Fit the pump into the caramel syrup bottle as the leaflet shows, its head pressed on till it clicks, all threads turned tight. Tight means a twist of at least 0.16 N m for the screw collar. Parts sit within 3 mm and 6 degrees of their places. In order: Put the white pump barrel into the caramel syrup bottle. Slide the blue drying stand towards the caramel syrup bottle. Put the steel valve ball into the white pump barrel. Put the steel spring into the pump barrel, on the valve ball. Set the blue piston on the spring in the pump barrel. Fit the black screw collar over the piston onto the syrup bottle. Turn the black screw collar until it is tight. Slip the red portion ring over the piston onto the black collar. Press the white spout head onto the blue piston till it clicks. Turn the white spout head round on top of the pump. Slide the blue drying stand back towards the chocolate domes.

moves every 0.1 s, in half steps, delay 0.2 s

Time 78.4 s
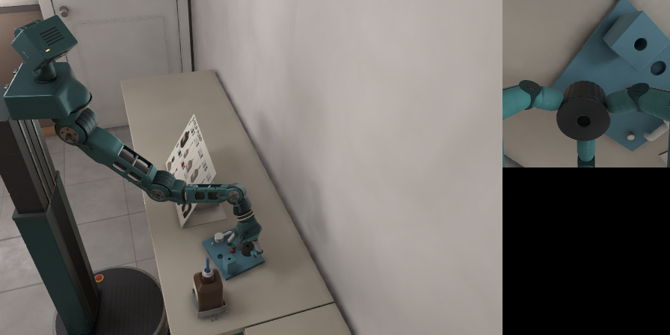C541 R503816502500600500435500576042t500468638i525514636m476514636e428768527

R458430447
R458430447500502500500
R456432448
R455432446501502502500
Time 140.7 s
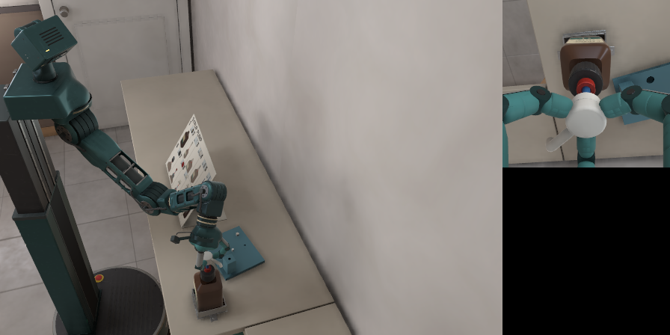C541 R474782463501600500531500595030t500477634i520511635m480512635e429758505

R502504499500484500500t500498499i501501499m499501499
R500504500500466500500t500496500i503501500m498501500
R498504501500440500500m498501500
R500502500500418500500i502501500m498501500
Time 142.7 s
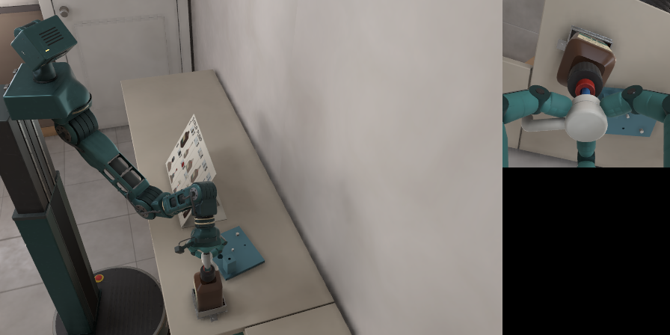C541 R474783463500600500505500600030t500476635i520512635m480511635e426762505

R500500500500524500500t500499500i499500500m501500500
Ri501500500m499500500
R500498500t500499500
R499488498501500502500t500498499i501501499m499501499
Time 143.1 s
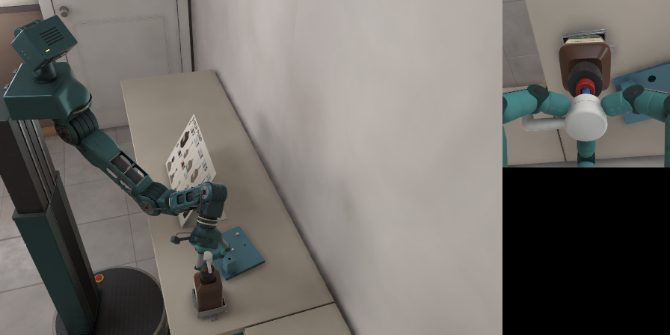C541 R474783463501600500531500595033t500475635i521512636m479512636e429759505

R499474498500498500500t500494500i504503499m494503499
R499466498500488500500t500492504i508505503m490506503
R500466500500474500500i507504504m492504504
R500478500500452500500m496502503
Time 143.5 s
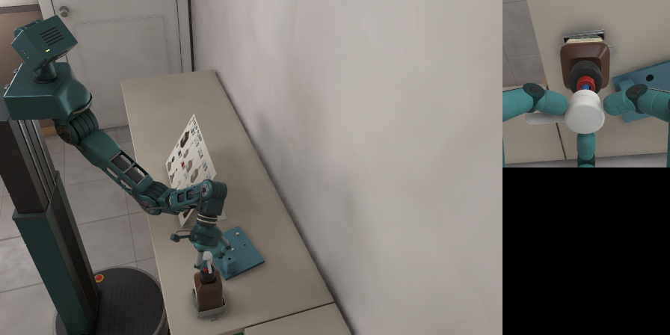C541 R474778462500600500527500596044t500469636i526515636m474515636e430757504

R500492500500434500500
R500500500500426500500
R500500500499424498500
R497500499499424498500
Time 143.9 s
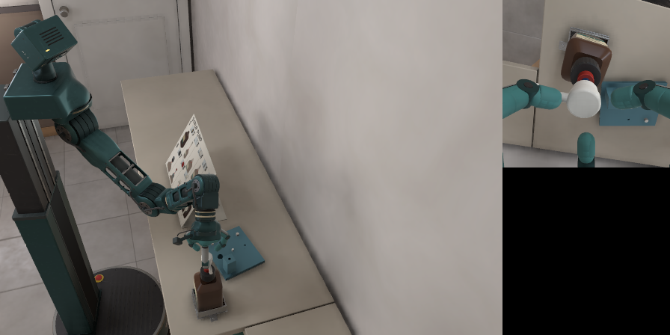C541 R475776462500600501484499599052t500466639i530517639m470517639e427760504

R498504501500426500500
R500516500500442500500
R500528500500464500500t500504497i497499497m503498497
R500532500502484499500t500510497i493496497m508496497
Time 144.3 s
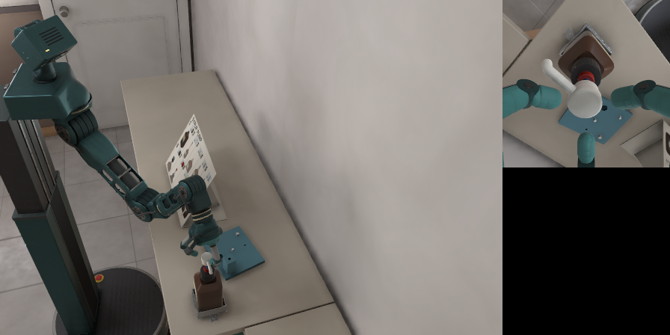C541 R474777462500600500437500577052t500466639i530517639m470517639e422764502

R500528500t500508499i493496499m508496499
R500518500t500500499i498499499m502499499
R500506500499500498500t500495500i499499500m502499500
Rt500501500i495497500m504497500
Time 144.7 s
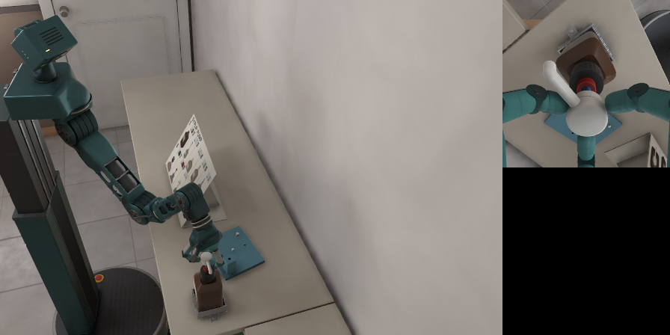C541 R474783462500600501431500573037t500473637i524514637m477513637e419767502

Rt500506500i496498500
Rt500506500i496498500
Rt500500499i499499499m502499499
R499500503500502500500t500502498i495497497m505497496
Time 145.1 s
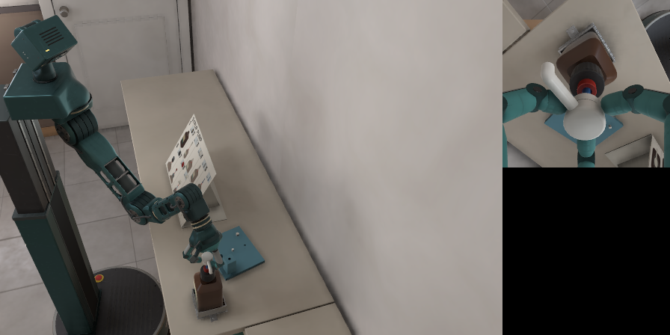C541 R474783462501600500431500572032t500475637i521512637m479512637e419767502

R499502503500512500500t500505497i492495495m508495495
R500502504501526502500t500506497i491495495m509495495
R500502504501550502500
R501500502500572500500
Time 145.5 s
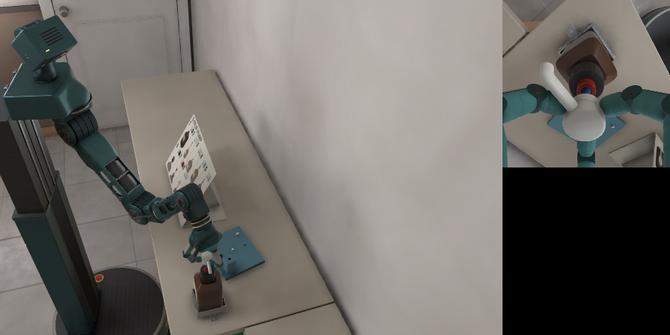C541 R474783463500600501442500581030t500475635i519511636m481511636e420767503

R503500501500582500500
R503498501501584502500
R502498499501584502500
R502498499498578501500t500504499i494497497m506497497
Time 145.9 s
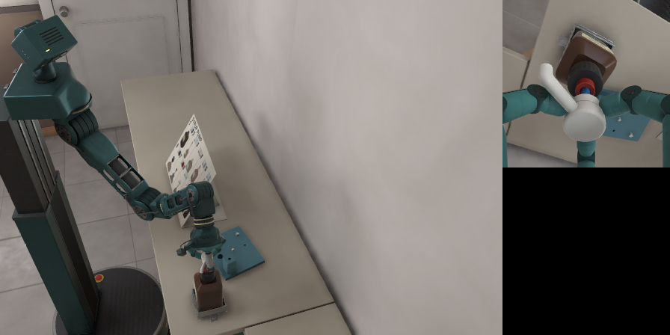C541 R475783463501600501499499600030t500475635i519511636m481511636e425763505

R502500499498552501500t500501500i498499499m502499499
R501500502500522500500t500499500i501500500m499500500
hold
R498500501500498500500t500498500i501501500m499501500
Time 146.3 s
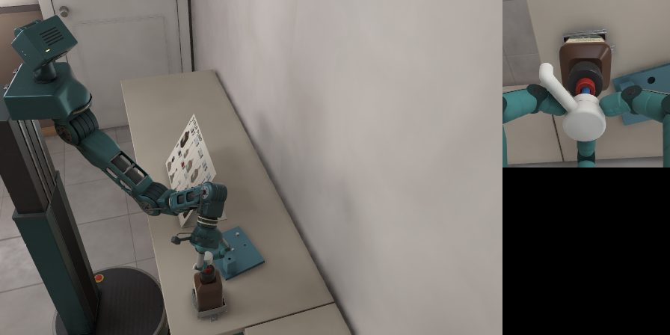C541 R475783463501600500531500595032t500474636i520512636m480512636e429759505

R499498498500484500500t500498500i502501500m498501500
R498496496500468500500t500496499i503502499m496502499
R498496496500448500500
R497498499500432500500t500499500i503502500m497502500
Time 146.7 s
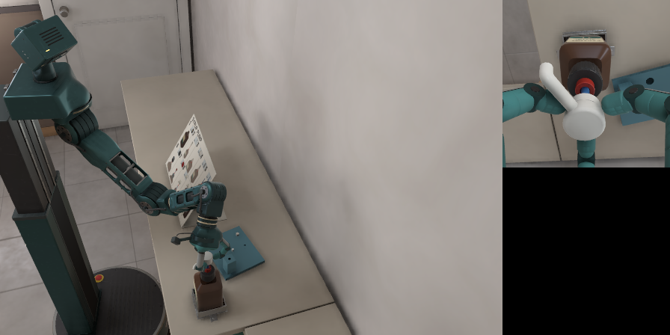C541 R475782462500600500515500599038t500470635i523513636m477513636e428760505

R498500501500424500500t500501501
R500500500500430500500t500500502i498499501m502499501
R500500500499460498500t500506501i496498501m504498501
R500502500
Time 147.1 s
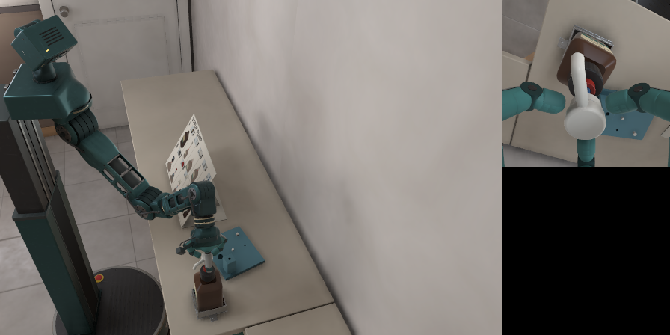C541 R474782462500600500468500595041t500470636i525514636m475514636e423765504

R500502500500502500500t500505500i496498500m504498500
Rt500499500i499500500m501499500
Rt500501499i496498498m504498498
Rt500504497i493496495m507496495
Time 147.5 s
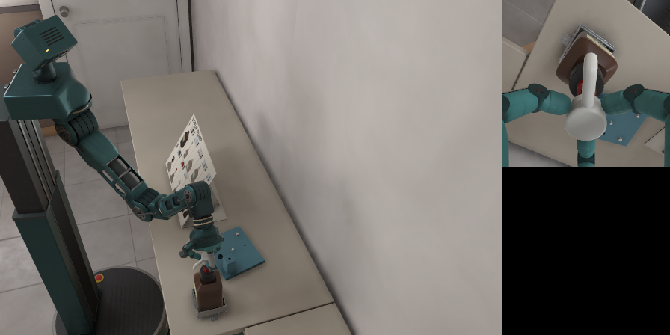C541 R474782462500600500464500593033t500474637i521512637m479512637e422765504

Rt500506496i491495494m509495494
Rt500505497
Ri493496497
R500500500500502500500
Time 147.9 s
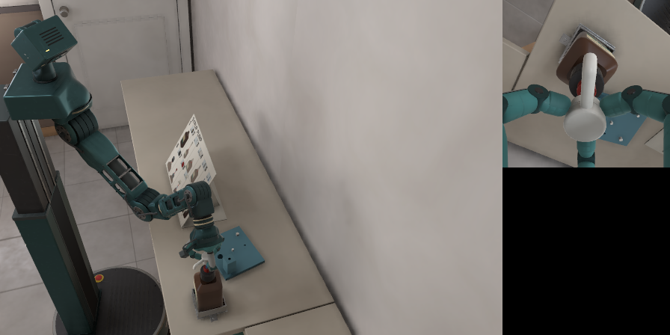C541 R474783462500600500464500593030t500475635i520511635m480511636e422765504

R501500502500512500500
R500502504500524500500i493496496
R502502504500540500500
R501500502500552500500
R501500502500558500500
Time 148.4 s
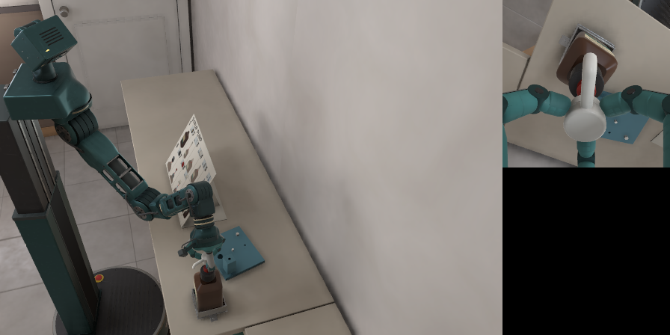C541 R474783463500600500481500598030t500475635i520511635m480511636e424764505

R502500499500554500500
R502500499501534502500
hold
R500498500500502500500
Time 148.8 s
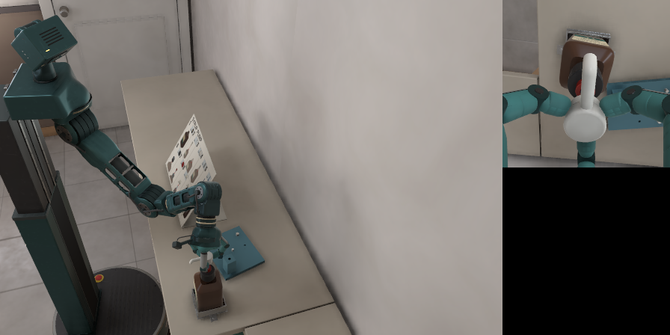C541 R475783463501600500516500599030t500475635i520511635m480511636e427760505

hold
R499500503
R499500503500502500500
R498500501500504500500t500503499i495496497m505496497
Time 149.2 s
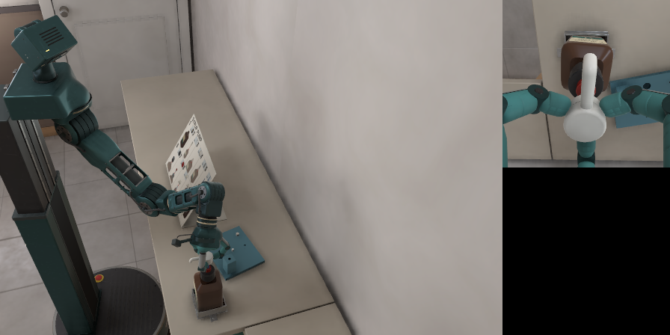C541 R475783463500600500518500598030t500475635i520511635m480511636e428760505

Rt500501500i498499499m502499499
Rt500499500i501500500m499500500
Rt500499500
Rt500498500i501501500m499501500
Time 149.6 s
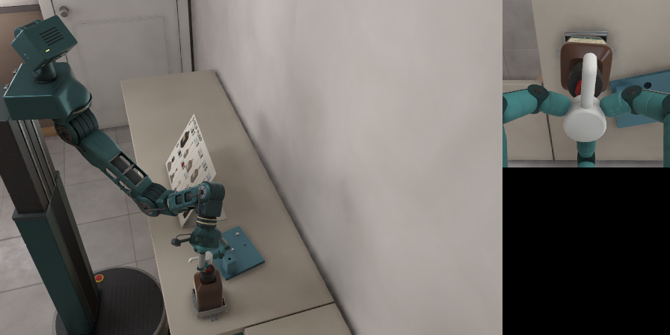C541 R474783463500600500520500598034t500473635i521512636m479512636e428760505

Rt500498500i502501500m498501500
Rt500494500i506503500m494503500
Rt500493503i508504503m492504503
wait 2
Rt500499501
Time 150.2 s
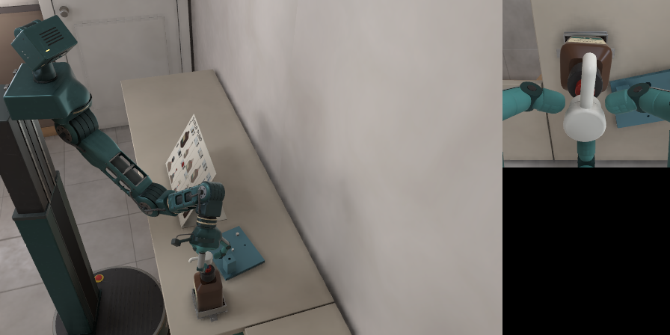C541 R474783463500600500520500598047t500467637i527516637m472516638e428760505

Rt500500501
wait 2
R499496498
R499484498499494498500
R499472498496488497500
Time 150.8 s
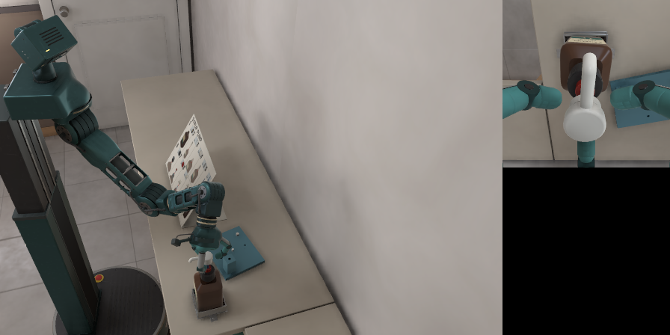C541 R474783463500600500520500598051t500466639i529517639m471517639e428760505

R500454500493482495500
R498436501491474491500
R498424501490470489500
R498424501491470491500
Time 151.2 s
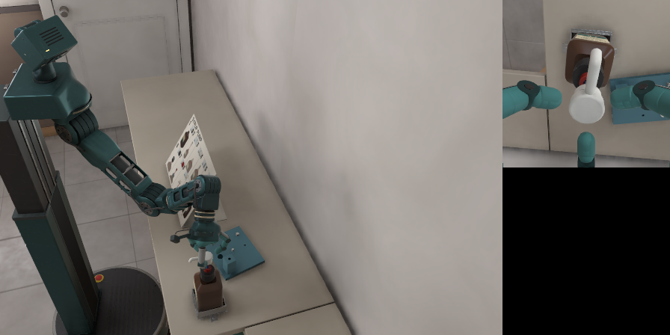C541 R474773462505600496507504600051t500466639i529517639m471517639e428759505

R498434501491470491500
R498450501491472491500
R500474500493484495500
R500492500
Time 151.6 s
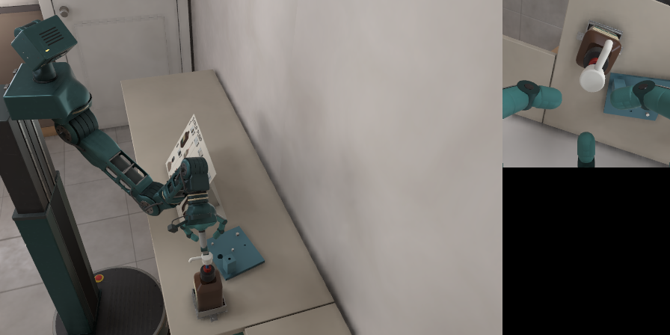C541 R474759462514599491485511598051t500466639i529517639m471517639e429757503

R500500500500498500500
hold
hold
hold
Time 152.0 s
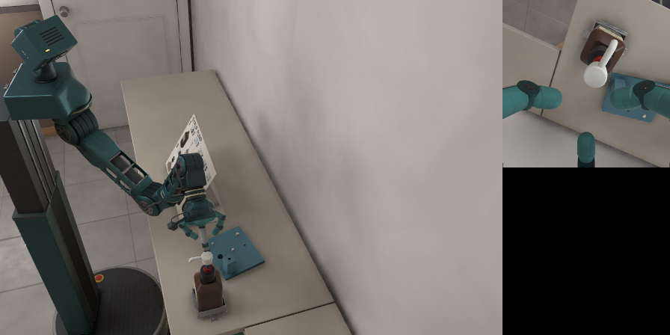C541 R474758462515598490482513598051t500466639i529517639m471517639e429757503

Rt500494505i506503505m494503505
Rt500478512i519511513m481511513
Rt500463513i531518514m469518514
Rt500461507i535520507m465520507
Rt500473501i525514501m475514501
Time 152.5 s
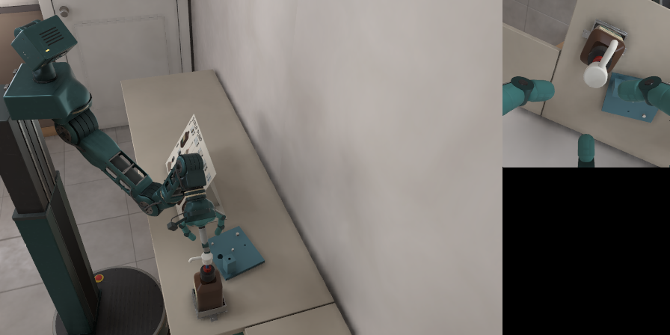C541 R474758462515598490482512598095t500443652i548528652m452528652e429757503

hold
Rm496502499
hold
Rt500501500
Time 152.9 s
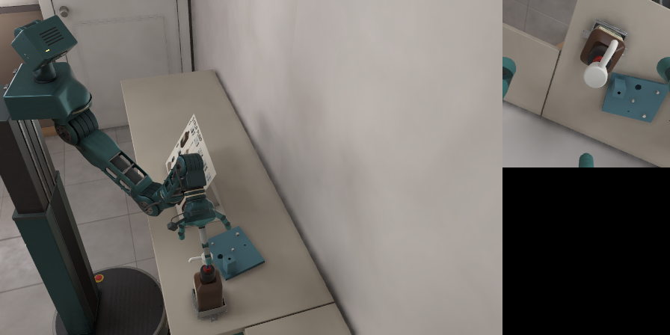C541 R474758462515598490482512598148t500416653i573542653m427542653e429757503

R506502513504492503500t500513500i495497500m505497500
R516508532505478506500i490494500m510494500
R530512556507468510500t500510499i491495499m510494499
R540518576510466511500t500505499i491495499m509495499
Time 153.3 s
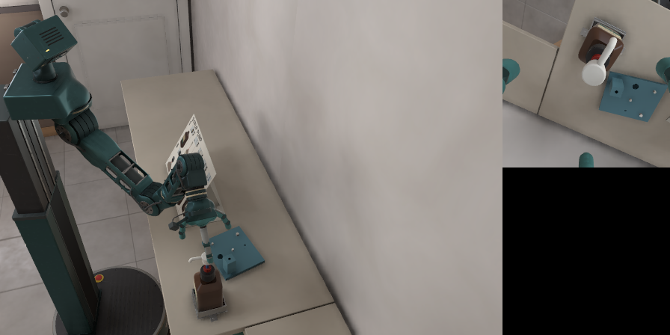C541 R476759465513599493475510596135t500427653i567539653m433539653e430757504

R543518588510466511500t500504500i491495500m509495500
R544520590509466509500t500504500i489494500m511494500
R542530584509464509500t500505500i489494500m511494500
R537544575509464509500t500507500i490494500m510494500
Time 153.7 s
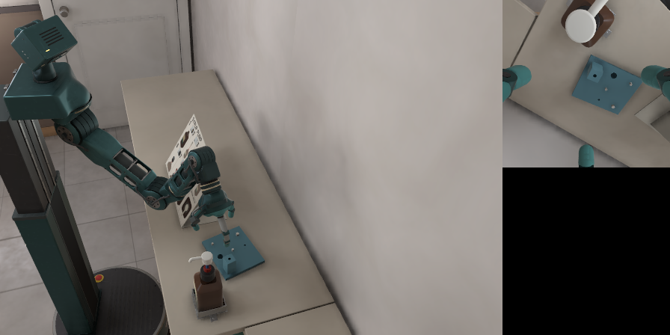C541 R485763483506600502451501587112t500433653i555532653m445532653e433756512

R530564556509466509500t500508500i490494500m511494500
R519582533507466510500t500508500i490494500m511494500
R510596515509466509500t500508500i490494500m510494500
R504600504509466509500t500509500i490494500m510494500
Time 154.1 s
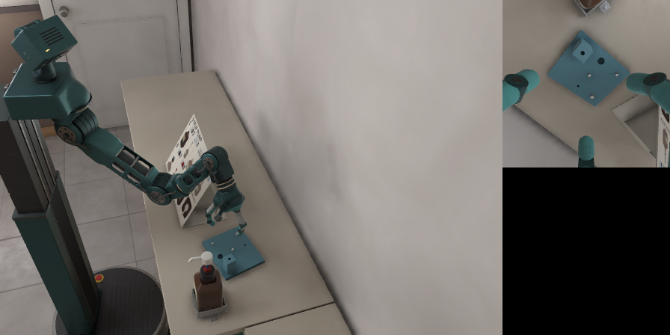C541 R491776496496600508430491571086t500443653i543525652m458524652e432760517

R499600498509470509500t500509500i496497500m504498500
R497600495508472507500t500511500i496497500m504497500
R496592491504480504500t500512500i497498500
R493582490t500502499i496498499m504498499
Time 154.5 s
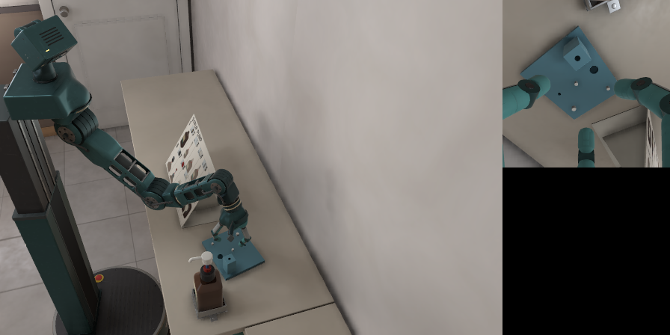C541 R491798496486598513416482552066t500454653i534520653m466519653e427766516

R491564491t500504499i490494498m509495498
R491546491t500501500i499500500m501500500
R495526494t500506499i497498499m503498499
R498510496t500501501i504502501m496502501
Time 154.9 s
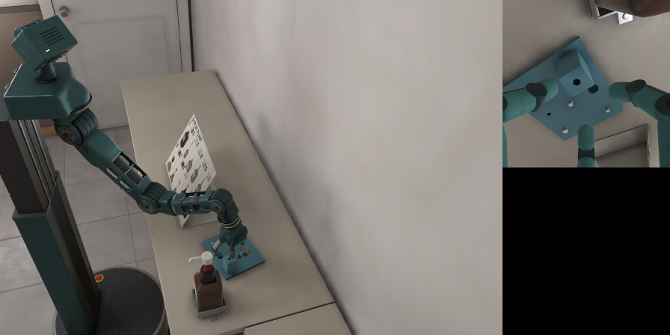C541 R489812494485598513415480548052t500461652i527516651m473516651e423770516

Rt500502501
hold
Rt500501500
R500510500
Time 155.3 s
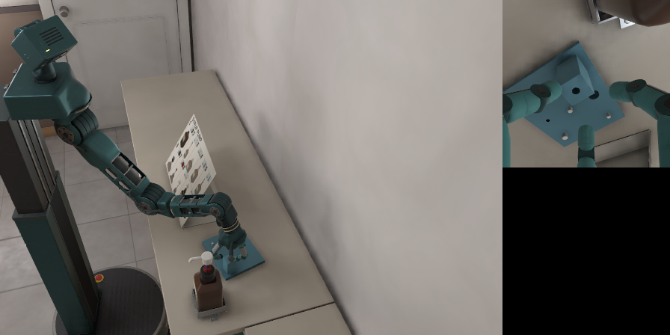C541 R489813494485598513415481549055t500464653i531518652m469518652e422771516

R500528500
R498540501
R498544501
R500536500
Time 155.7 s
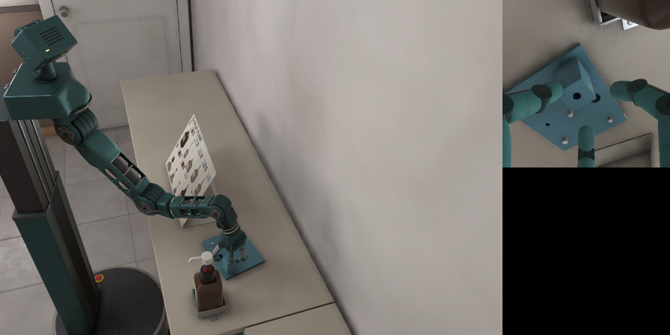C541 R489819494485598513415481549055t500464653i531518652m469518652e421772517

R500524500
R500512500
hold
hold
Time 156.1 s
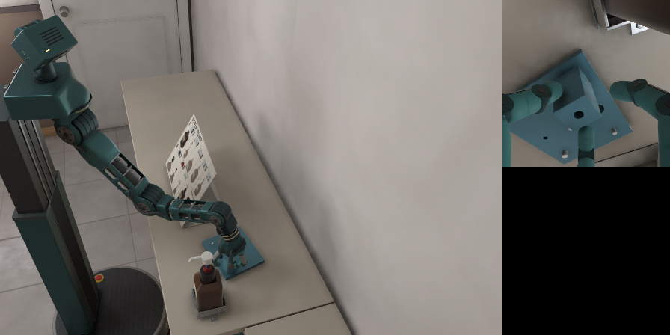C541 R489824494485598513415481549055t500464653i531518652m469518652e421772517

Rt500504500i497498500m503498500
Rt500505500i496498500m504498500
Rt500505500i496498500m504498500
Rt500505500i496498500m504498500
Rt500505500i496498500m504498500
Rt500501500i496498500m504498500
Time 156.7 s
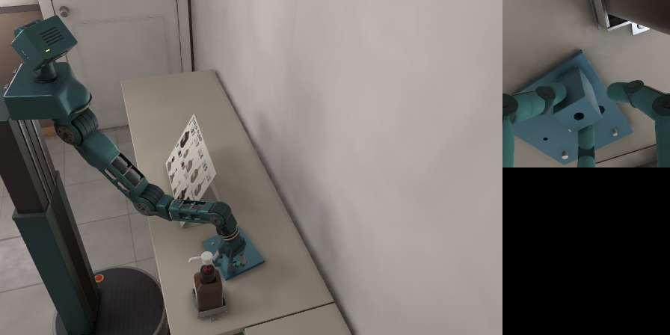C541 R489824494485598512415481549046t500469653i527516652m473516652e421772517

Rt500499500i496498500m501500500
Ri496498500
Ri496498500
Ri496498500
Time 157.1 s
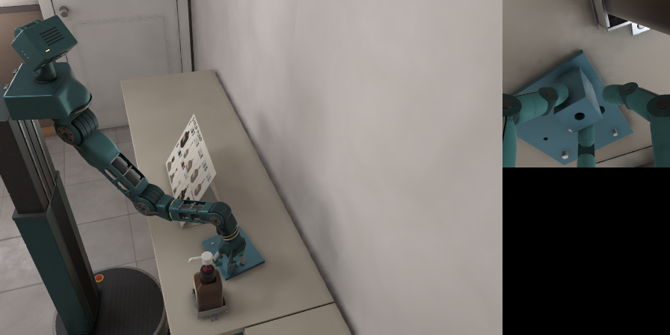C541 R489824494485598512415481549041t500469653i522513652m474515653e421772517

Ri496498500
Ri496498500
Ri496498500
Ri496497500
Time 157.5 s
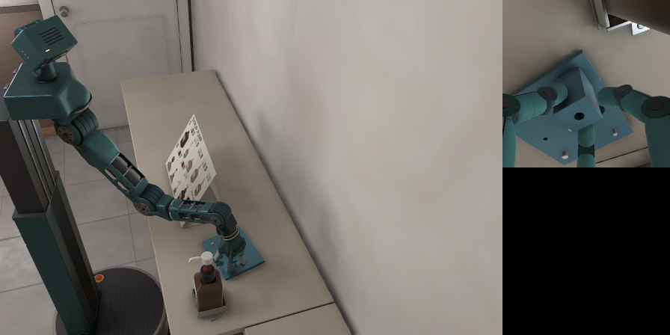C541 R489824494485598512415481549038t500469653i518511652m474515653e421772517

Ri496497500
Ri496497500
Ri495497500
Rt500509497i491495495m509495496
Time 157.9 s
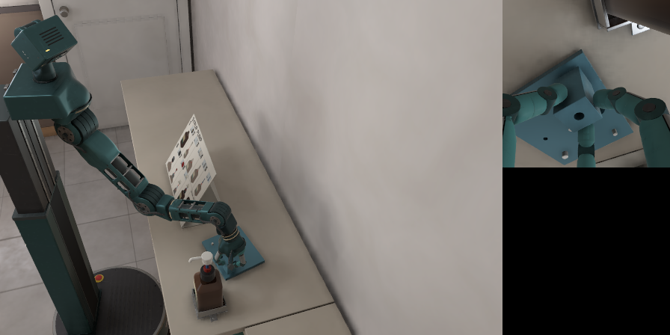C541 R489824494485598512415481549034t500469653i514508653m474515653e421772517

Rt500519493i480489487m522488490
Rt500527487i472484476m531482481
Ri472484477m531482481
hold
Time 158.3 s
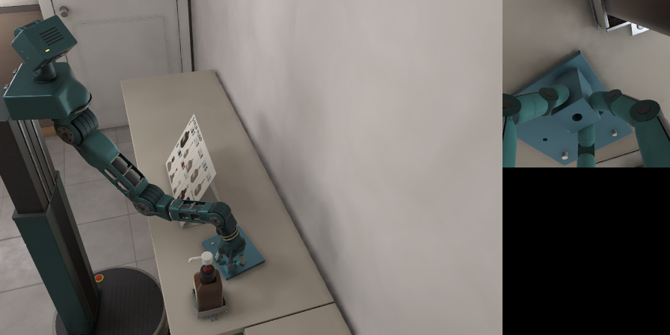C541 R489824494485598512415481549028t500472652i510506652m476514652e421773517

hold
Ri474485479
hold
hold
R500496500
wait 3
